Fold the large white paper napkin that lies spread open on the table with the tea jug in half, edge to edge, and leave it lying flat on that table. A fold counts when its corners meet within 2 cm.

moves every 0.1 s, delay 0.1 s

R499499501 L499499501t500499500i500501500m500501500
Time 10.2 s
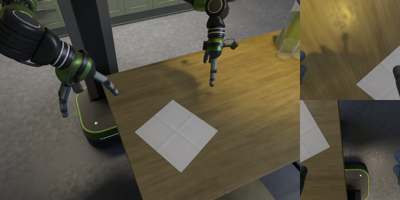C549 R460609345509599496408507461126t500425646i512574647m488574647e401557418 L563641411505600494491495401126t500575645i512426647m488426647e499569490

R504502505498499499500 L500497499499502499500t500491500i500509500m500509500
R513506511496497498500 L500493496497506498500t500488500i500512500m500512500
R524512519493495497500 L500488491495511496500t500489500i500511500m500511500
R534517526490493496500 L500484488493515495500t500489500i500511500m500511500
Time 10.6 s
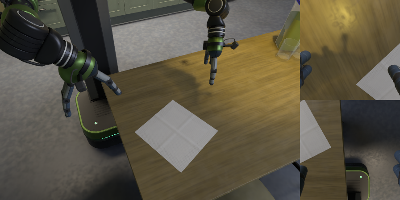C549 R462610346511599494409507459126t500425646i512574647m488574647e401557420 L564640411506600492487493401112t500565646i512436647m488436647e499569490

R540520531489492495500 L501482486492518493500t500489500i500511500m500511500
R544521533488491494500 L501480485491519493500t500489500i500511500m500511500
R545522533487491494500 L501480484490519493500t500489500i500511500m500511500
R545523533487491494500 L501479483490520493500t500489500i500511500m500511500
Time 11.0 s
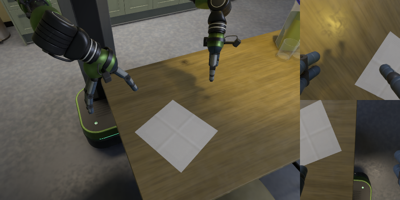C549 R475616355516597483413506451126t500425646i512574647m488574647e403561427 L564635406511598482468486406086t500552646i512449647m488449647e500569489

R544523533487491494500 L501480483491520493500t500489500i500511500m500511500
R544523533487490494500 L501480483491520493500t500489500i500511500m500511500
R544522534487490494500 L501480484491520493500t500489500i500512500m500512500
R544523534487490494500 L501480484491520493500t500488500i500512500m500512500
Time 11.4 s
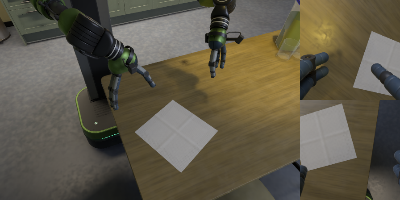C549 R488623364523594473418504443126t500425646i512574647m488574647e405563434 L565629401513595471449481416063t500541646i512460647m488460647e502568488

R544522534487491494500 L501480484491520493500t500488500i500512500m500512500
R544522533487491494500 L501479484491519493500t500497499i500501499m500501499
R541520530488491494500 L501481485491518494500t500492498i500507499m500507499
R535517526490492495500 L501484487492516495500t500495500i500505500m500505500
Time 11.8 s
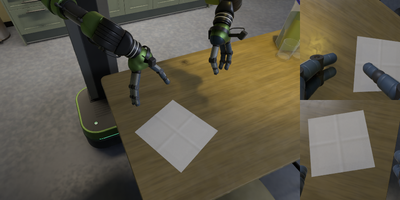C549 R505631375533586462426499433126t500425646i512574647m488574647e408563439 L565622394512590458429478433040t500529646i512472647m488472647e505567486

R524512519493495496500 L500488491494512496500t500496500i500505500m500505500
R513507512 L499492495t500499500i500501500m500501500
Lt500490497i500508498m500508498
Lt500499500i500501500m500501500
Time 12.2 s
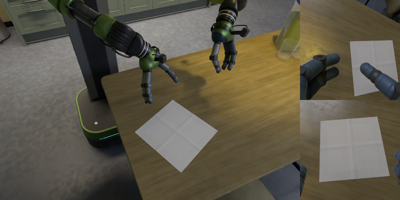C549 R513635381538582457429496429126t500425646i512574647m488574647e412563441 L566619391510586451420478444030t500524645i512476646m488476646e508566484

Lt500495499i500505499m500505499
R498499501500499500500 Lt500504502i500498501m500498501
Lt500503501
R499499500
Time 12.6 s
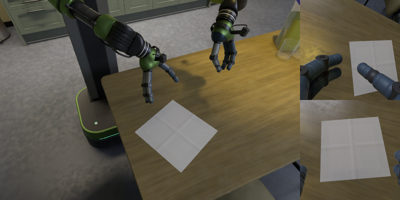C549 R513635381539582457430496429126t500425646i512574647m488574647e412563441 L566618391510586451420478444023t500520645i512480646m488480646e508566484

hold
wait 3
R498498501 L498498501
hold
hold
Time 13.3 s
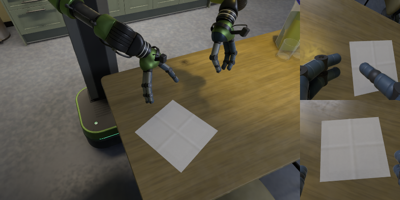C549 R513635381539582458430496429126t500425646i512574647m488574647e413562441 L566618391510586451420478444027t500523645i512478647m488478647e508566484

L498499501
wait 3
R498501501 L498500501
R498506501e501506499 L499505501e501506499
R498513501e501514499 L499513501e501514499
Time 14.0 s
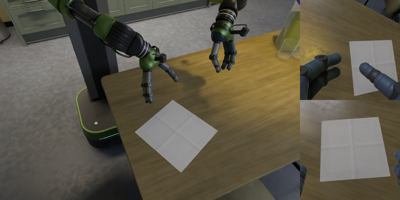C549 R513635381539582458430496429126t500425646i512574647m488574647e412563441 L565619391510586451420478444027t500523645i512478647m488478647e508566484

R499522501e501522499 L499522501e502522498
R499529500e502525498 L499529500e502526498
R499533500e503526497 L499532500e502527498
R499531500e503527498 L498531500e502527498
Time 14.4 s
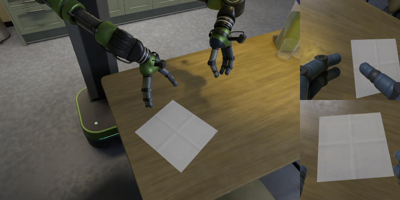C549 R513643381539582458430496429126t500425646i512574647m488574647e412568441 L566626391510586451420478444027t500523645i512478647m488478647e508571484

R499528500e502527499 L498529501e501527499
R499527501e501527499 L498527501e501527499
R499526501e501527499 L499526501e501527499
R499526501e501527499 L499526501e502527498
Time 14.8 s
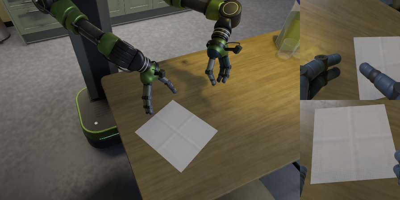C549 R513652381539582458430496429126t500425646i512574647m488574647e413577441 L565636391510586451420478444027t500523645i512478647m488478647e508580484

R499526501e501527499 L499525500e501527499
R499526500e501527499 L499526500e501527499
R499527500e501527499 L499526500e501527499
R499526500e501528499 L499526501e501528499
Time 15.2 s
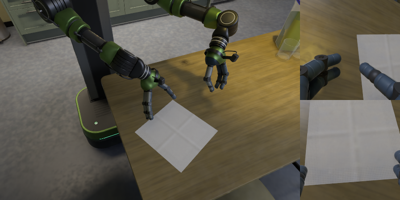C549 R513661381539582458430496429126t500425646i512574647m488574647e413586441 L566644391510586451420478444027t500523645i512478647m488478647e508589484

R499524501e500529500 L499524501e501528499
R499519501e499528501 L499520501e501527499
R498513501e499520501 Le501519499
L498506501
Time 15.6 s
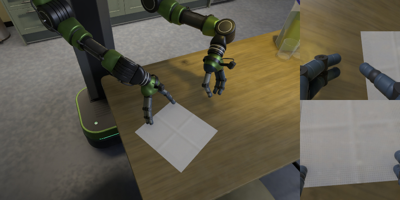C549 R513668381539582458430496429126t500425646i512574647m488574647e413595441 L566652391510586451420478444027t500523645i512478647m488478647e508598484

hold
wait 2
L499499500
R500502500
R500504500500500499500
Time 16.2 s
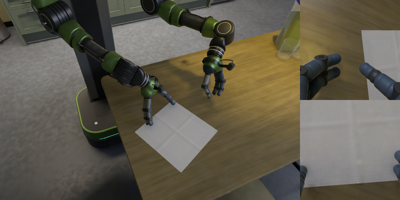C549 R513670381539582458430496429126t500425646i512574647m488574647e412598441 L565653391510586451420478444027t500523645i512478647m488478647e508601484

R499506500
R499507501501500499500
R499507500
R499507500
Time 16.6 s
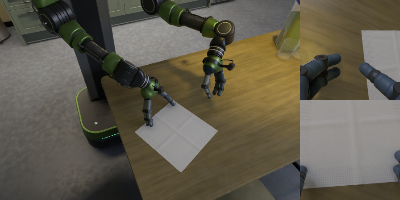C549 R513672381539582458430497429126t500425646i512574647m488574647e413597440 L565653391510586451420478444027t500523645i512478647m488478647e508601484

R499507500501501499500
R499507501
R499499501500500500500
hold
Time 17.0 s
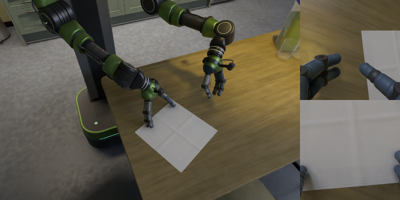C549 R513673381539582458430498429126t500425646i512574647m488575646e414597440 L565653391510586451420478444027t500523645i512478647m488478647e508601484

hold
Rm500498501
hold
hold
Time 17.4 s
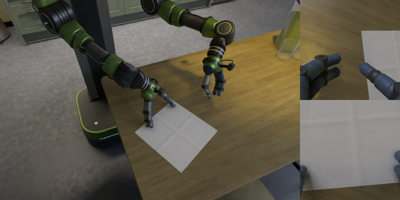C549 R513673381539582458430497429126t500425646i512574647m488575646e414597440 L565653391510586451420478444027t500523645i512478647m488478647e508601484

R499501502499500501500
R498503503497500502500
R496503509
R493503517
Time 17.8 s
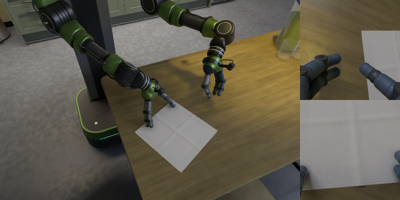C549 R513674381538582457430496429126t500425646i512574647m488574647e414597440 L565653391510586451420478444027t500523645i512478647m488478647e508601484

R488503527
R484503535m500501500
R482502541
R481502544
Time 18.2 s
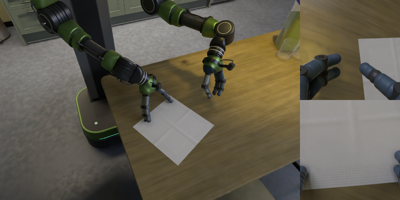C549 R510674389538581456430495429126t500425645i512574647m488575647e409600445 L565653391510586451420478444027t500523645i512478647m488478647e508601484

R481502544m500499500
R481502543
R483503538
R485501531
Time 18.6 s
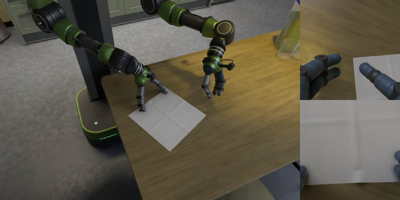C549 R505674402538581456430495429126t500424645i512574647m488574647e399604454 L565653391510586451420478444027t500523645i512478647m488478647e508601484

R490496521
R494490512
R497489505
hold
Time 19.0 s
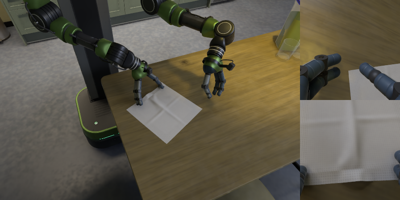C549 R502672409538581456430494429126t500425645i512574647m488574647e393606458 L565653391510586451420478444027t500523645i512478647m488478647e508601484

hold
R499498500
hold
hold
R499497500502500502500t500509500i500492500m500492500 L493500497502499500500
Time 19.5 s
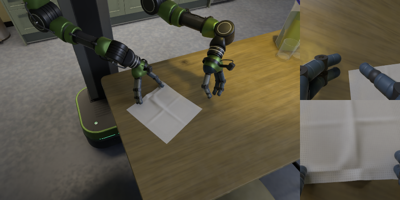C549 R502671409538581456430494429126t500425645i512574647m488574647e393606458 L565653391510586451420478444027t500523645i512478647m488478647e508601484

R498495499505500504500t500512500i500488500m500488500 L486502493505499501500
R498492498508500507500t500511500i500489500m500489500 L477504487508498502500
R498491497510501508500t500511499i500490499m500489499 L472506484510498503500
R498491496511501510500t500511500i500489500m500489500 L470507482512497503500
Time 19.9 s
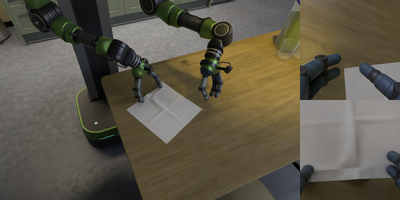C549 R502670409534585461430495429108t500437646i512561647m488562647e394606457 L561654389510589456421480442027t500523645i512478647m488478647e507601483

R498493497511501510500t500511500i500489500m500489500 L470509482513497503500
R498494497512500510500t500512500i500488500m500488500 L470510482513497503500
R497495497512500510500t500512500i500489500m500488500 L470511483512497504500
R498496497512500510500t500511500i500489500m500488500 L471512484512497504500
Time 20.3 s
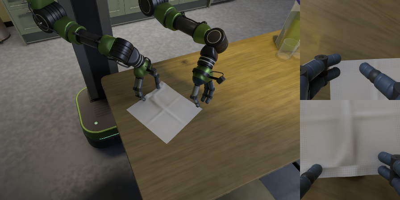C549 R501668408525592470430496429084t500449646i512550647m488550647e400604454 L553657384508594467423485437027t500523645i512478647m488478647e506600478

R498497497512501510500t500512500i500488500m500488500 L472512484512497504500
R498499497512501510500t500512500i500488500m500488500 L473513485513497503500
R498500497512501510500t500512500i500488500m500488500 L474513484513497503500
R498500497512500510500t500512500i500488500m500488500 L474514485513497503500
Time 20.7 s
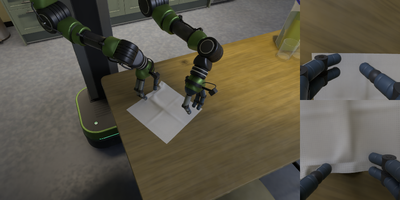C549 R501667407513598484430498429052t500465646i512534647m488534647e407601449 L543662378504598483427491433027t500523645i512478647m488478647e505598472

R498501497511500510500t500503499i500498499m500498499 L475514485512497503500
R498501498510500509500t500510497i500492498m500492498 L478513487511497503500
R498502498508500507500t500502500i500498500m500498500 L482511490509498503500
R498501500506500505500t500509498i500492499m500492499 L488507494
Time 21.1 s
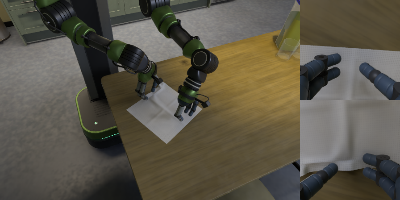C549 R500668406504600495430499429037t500473645i512527646m488526646e414598443 L537667374502600495429498430027t500523645i512478647m488478647e506593463

R499500500t500500501i500499501m500499501
Rt500504499i500496499m500497499
Rt500511497i500491498m500491498
Rt500501500i500498500m500498500
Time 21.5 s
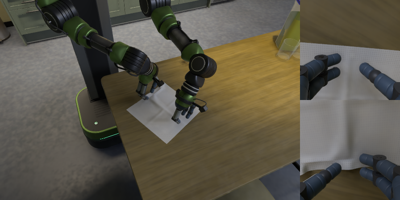C549 R500669406499600500430500429025t500479644i512522646m488521646e417596440 L534669373500600500429500429027t500523645i512478647m488478647e506591459

Rt500495502i500502501m500502501
R499502500 L500501500500499500500
R498507501499501499500 L500506501
R498512501 L500510501
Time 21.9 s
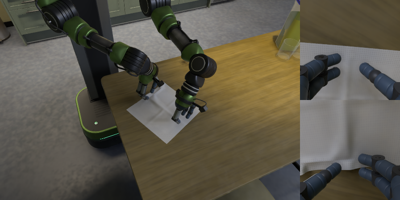C549 R500669406499600500430500429026t500478645i512521646m488521646e417595440 L534669373500600500430500429027t500523645i512478647m488478647e506591459

R498513501 L499512501
R499512501 L499511501
R499510501 L499510501
R499507501 L499507501
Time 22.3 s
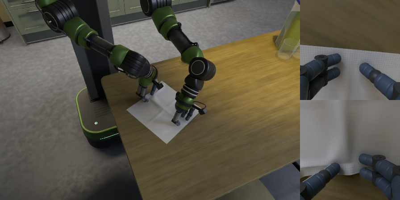C549 R500673406500600500429500429028t500477645i512521646m488521646e417595440 L534673373500600500430500428027t500523645i512478647m488478647e507590458

hold
hold
L499502501
Rm500501501
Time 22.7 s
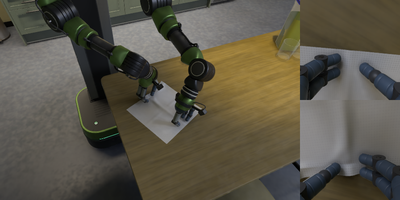C549 R500674406501600500429500429027t500477645i512522646m488521646e417595440 L534674373500600500430500429027t500523645i512478646m488478646e508590457

hold
Rt500503501i500497501m500497501 Lt500497500i500504500m500504500
Rt500504500i500496500m500496500 Lt500496500
Rt500504500i500495500m500495500 Li500504500m500504500
Rt500505500i500495500m500495500 Lt500496500i500504500m500504500
Ri500495500m500495500 Lt500496500i500504500m500504500
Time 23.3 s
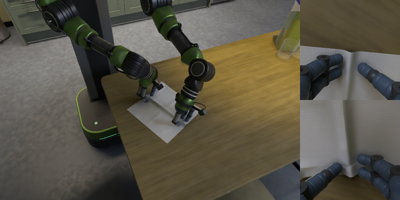C549 R500674406501600500429500429022t500480645i512519647m488519647e418595440 L534674372500600500430500429021t500520645i512481646m488481646e508589457

Rt500504500i500495500m500495500 Li500504500m500504500
Rt500504500i500495500m500495500 Lt500496500i500504500m500504500
Rt500504500i500495500m500495500 Li500504501m500504501
Rt500504500i500495500m500496500 Lt500497501i500504501m500504501
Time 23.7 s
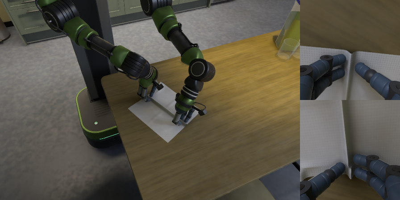C549 R500674406501600500429500429011t500485645i512513646m488513646e418595440 L534674372500600500430500429012t500516645i512486646m488486646e508590457

Rt500504500i500495500m500496500 L499503502t500497501i500504501m500504501
Rt500504500i500495500m500496500 L498503501t500496500i500505500m500505500
Rt500504500i500495500m500496500 L498503501t500495500i500506500m500505500
Ri500495500m500496500 L498502501t500495500i500505500m500505500
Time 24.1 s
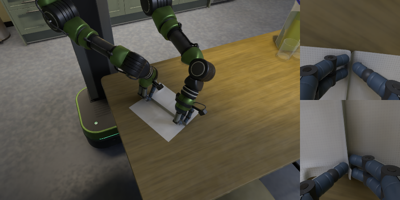C549 R500674406501600499429500429002t500489645i512508646m488508646e418595440 L534674372500600500430500428005t500512645i512490647m488490647e508589457

Rt500503500i500496500m500496500 Lt500496500i500505500m500505500
Rt500504500i500496500m500496500 L499502502t500496500i500505500m500505500
Rt500502500i500496500m500495500 Lt500499500i500501500m500501500
Rt500508496i500493497m500494497 Lt500490495i500508496m500508496
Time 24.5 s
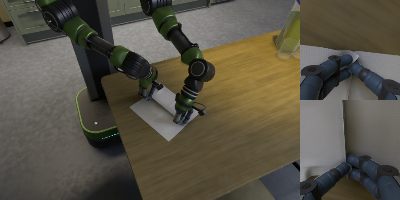C549 R500674406501600499429500429000t500492646i512504647m488504647e418595440 L534673372500600499430500429000t500508646i512496647m488496647e508589457

Rt500517491i500485493m500486493 Lt500481490i500515492m500514492
Rt500524486i500480489m500482490 Lt500476486i500519490m500519490
R498502501i500481490
hold
